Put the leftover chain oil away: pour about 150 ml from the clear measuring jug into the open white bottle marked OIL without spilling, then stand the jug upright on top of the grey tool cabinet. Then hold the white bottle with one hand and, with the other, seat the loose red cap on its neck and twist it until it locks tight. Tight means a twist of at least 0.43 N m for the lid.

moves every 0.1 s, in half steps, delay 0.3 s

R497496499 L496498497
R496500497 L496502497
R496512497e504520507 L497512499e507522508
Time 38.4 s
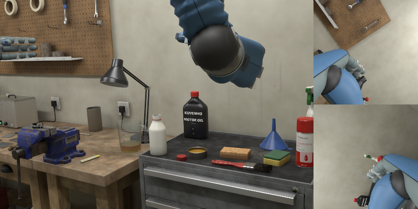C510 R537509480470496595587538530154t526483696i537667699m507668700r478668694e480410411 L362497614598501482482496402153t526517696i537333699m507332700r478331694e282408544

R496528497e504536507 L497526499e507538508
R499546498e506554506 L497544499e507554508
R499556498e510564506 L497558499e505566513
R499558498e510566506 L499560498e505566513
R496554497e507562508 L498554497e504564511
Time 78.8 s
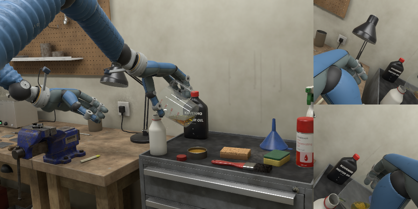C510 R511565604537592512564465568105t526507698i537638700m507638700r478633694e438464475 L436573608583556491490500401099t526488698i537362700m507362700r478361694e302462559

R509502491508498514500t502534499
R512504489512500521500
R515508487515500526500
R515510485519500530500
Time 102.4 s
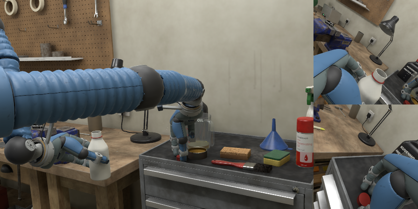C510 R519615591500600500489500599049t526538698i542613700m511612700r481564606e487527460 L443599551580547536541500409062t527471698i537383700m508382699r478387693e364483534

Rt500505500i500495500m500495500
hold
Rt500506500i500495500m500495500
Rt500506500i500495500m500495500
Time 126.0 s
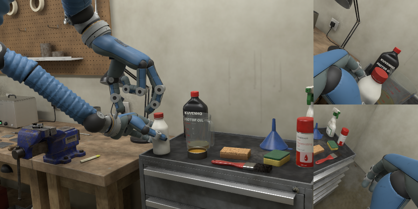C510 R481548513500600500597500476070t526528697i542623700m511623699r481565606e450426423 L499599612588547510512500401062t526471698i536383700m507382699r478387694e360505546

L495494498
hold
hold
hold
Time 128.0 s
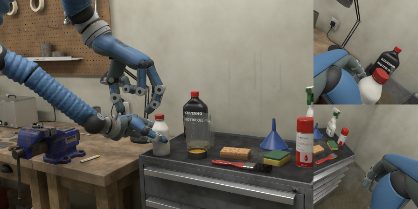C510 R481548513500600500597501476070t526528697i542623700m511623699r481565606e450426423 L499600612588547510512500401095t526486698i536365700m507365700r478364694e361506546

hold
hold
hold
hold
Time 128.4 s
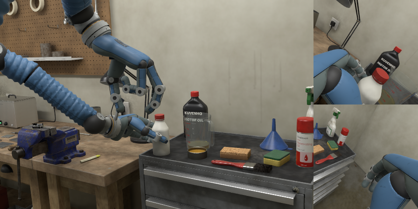C510 R481548513500600500597501476070t526528697i542623700m511623699r481565606e450426423 L499600612588547510512500401096t526487698i537365700m507365700r478364694e360506546

L490496499
L476494498
L456490495
L434484493
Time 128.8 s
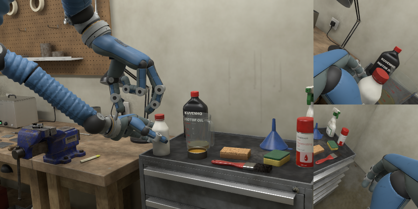C510 R481548513500600500597501476070t526528697i542623700m511623699r481565606e450426423 L499600612588547510512500401096t526487698i537365700m507365700r478364694e360506546

L421474494
L411458493
L407440493
L408422492
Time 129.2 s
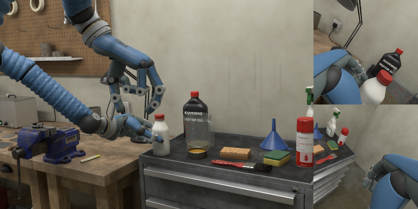C510 R481548513499600500597501476070t526528697i542623700m511623699r481565606e450426423 L493599612588547511513500401096t526487698i537365700m507365700r478364694e357502548

L414412489
L422410488
L434420489
L451440491
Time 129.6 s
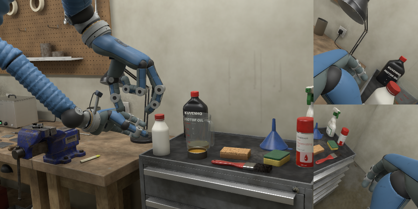C510 R481548513499600500597501476070t526528697i542623700m511623699r481565606e450426423 L475589610588547512513501401096t526487698i537365700m507365700r478364694e342484554

L468462495
L485480497
hold
hold
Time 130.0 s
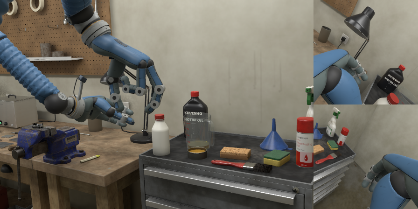C510 R481548513499600500597501476070t526528697i542623700m511623699r481565606e450427423 L465576608588547511513500401096t526487698i537365700m507365700r478364694e333473554

L496494497
hold
hold
hold
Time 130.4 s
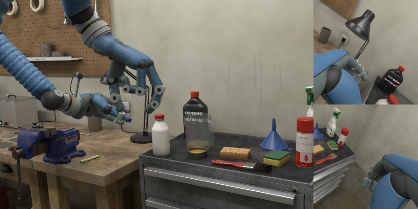C510 R481548514500600500597501476070t526528697i542623700m511623699r481565606e450427423 L464575608588547510512500401096t526487698i537365700m507365700r478364694e332472554

hold
hold
hold
hold
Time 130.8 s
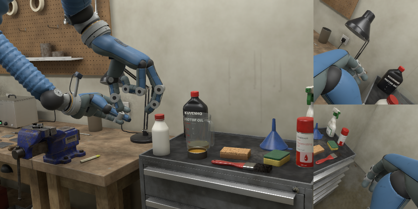C510 R481548514500600501597500476070t526528697i542623700m511623699r481565606e450426423 L463575608588547510512500401096t526487698i537365700m507365700r478364694e332472554

hold
hold
hold
hold
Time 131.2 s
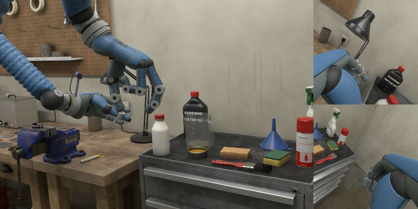C510 R481548514500600500597500476070t526528697i542623700m511623699r481565606e450426423 L463575608588547510512500401096t526487698i537365700m507365700r478364694e332472554

hold
hold
hold
hold
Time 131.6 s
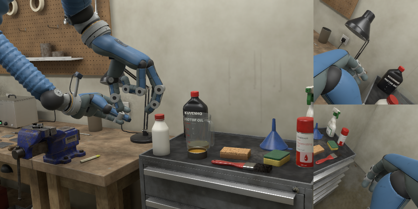C510 R481548514500600500597500476070t526528697i542623700m511623699r481565606e450426423 L463575608588547510512500401096t526487698i537365700m507365700r478364694e332472554

hold
hold
hold
hold
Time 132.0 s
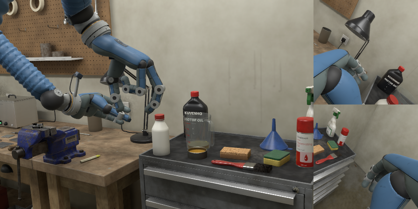C510 R481548514500600500597500476070t526528697i542623700m511623699r481565606e450426423 L463575608588547510512500401096t526487698i537365700m507365700r478364694e332472554

done
